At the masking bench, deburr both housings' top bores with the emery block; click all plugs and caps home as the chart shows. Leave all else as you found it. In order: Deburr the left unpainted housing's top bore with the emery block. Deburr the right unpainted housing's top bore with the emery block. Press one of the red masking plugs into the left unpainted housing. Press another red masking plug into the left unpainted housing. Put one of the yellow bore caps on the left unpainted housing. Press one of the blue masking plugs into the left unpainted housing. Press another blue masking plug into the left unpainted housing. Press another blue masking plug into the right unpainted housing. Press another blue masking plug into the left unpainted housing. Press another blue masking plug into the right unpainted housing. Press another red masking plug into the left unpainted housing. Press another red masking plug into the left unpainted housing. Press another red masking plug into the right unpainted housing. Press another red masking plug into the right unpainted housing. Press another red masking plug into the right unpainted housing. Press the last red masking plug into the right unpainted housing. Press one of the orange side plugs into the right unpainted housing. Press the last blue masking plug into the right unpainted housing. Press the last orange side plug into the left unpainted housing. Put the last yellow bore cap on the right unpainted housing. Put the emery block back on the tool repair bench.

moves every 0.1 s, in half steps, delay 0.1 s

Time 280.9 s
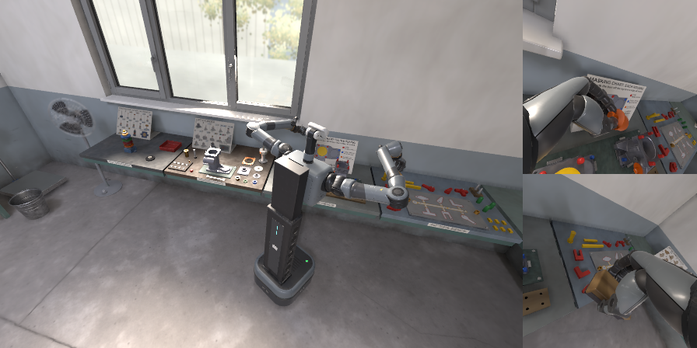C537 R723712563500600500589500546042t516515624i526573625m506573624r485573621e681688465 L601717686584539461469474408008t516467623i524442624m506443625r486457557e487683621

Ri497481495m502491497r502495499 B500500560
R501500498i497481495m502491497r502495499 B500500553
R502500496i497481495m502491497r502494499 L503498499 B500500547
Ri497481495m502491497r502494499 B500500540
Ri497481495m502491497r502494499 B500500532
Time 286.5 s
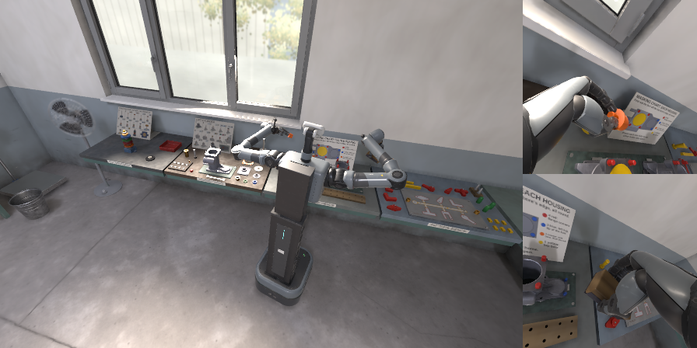C537 R710712600500600500574500567042t516515624i526573625m506573624r485573621e693686494 L565723696591539483493474404008t517467623i524442624m506443624r486457557e468722607

Ri497481495m502491497r502494499
Ri497481495m502491498r502494499
Ri497481495m502491498r502494499
Ri497481495m502491497r502494499 L501498498
Ri497481495m502491497r502494498
Ri497481495m502491497r502494498
Ri497481495m502491497r502494498
Ri497481495m502491497r502495499 L497504497t501477491m500512494
Ri497481495m502491497r502495499 L493518486
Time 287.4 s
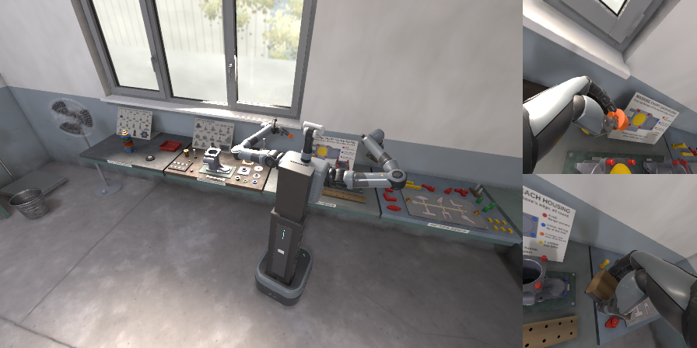C537 R710712600500600500574500567042t516514624i526573625m506573624r485573620e693686494 L565723695591539483493474404008t517467623i524442624m506443624r486457557e468722607

Ri497481495m502491497r502495499 L489534471499500497500
Ri497481495m502491497r502495499 L482554455500498491500
Ri497481495m502491497r502495499 L478568445499498487500
Ri497481495m502491497r502495499 L478578436498500484500
Ri497481495m502491498r502495499 L478578434497500481500
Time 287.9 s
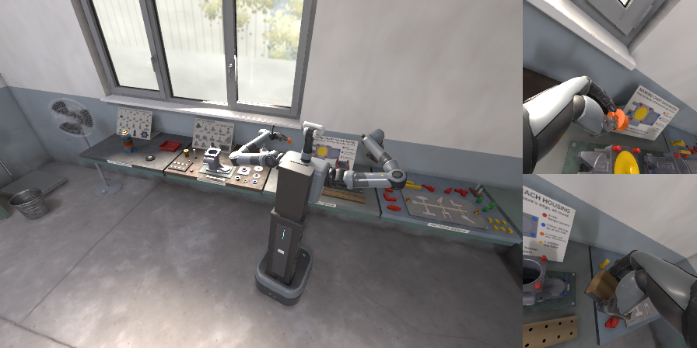C537 R710712600500600500574500567042t516515624i526573625m506573624r485573621e693686494 L561736685593532484493474404008t517467623i524442624m506443624r486457557e464734591

Ri497481495m502491498r502495499 L479580432496500479500
Ri497481495m502491497r502494499 L482580431498500480500
Ri497481495m502491497r502494499 L484580432498500480500
Ri497481495m502491497r502494499 L483580434498500480500
Ri497481495m502491497r502494498 L485580435497502481500
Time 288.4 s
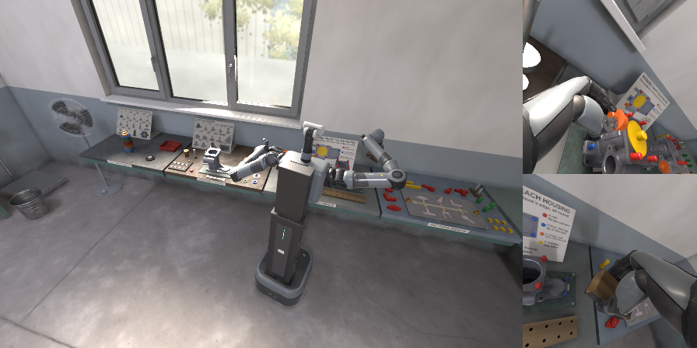C537 R710712600500600500574500567042t516515624i526573625m506573624r485573621e693686494 L556757666598514485489474404008t516467623i524442624m506443624r486457557e469750565

Ri497481495m502491497r502494498 L488576436498502484500
Ri497481495m502491497r502494499 L494562447498500488500
Ri497481495m502491497r502495499 L501544463499500493500
Ri497481495m502491497r502495499 L517522477e508504486
Ri497481495m502491497r502494499 L527506488e497498501
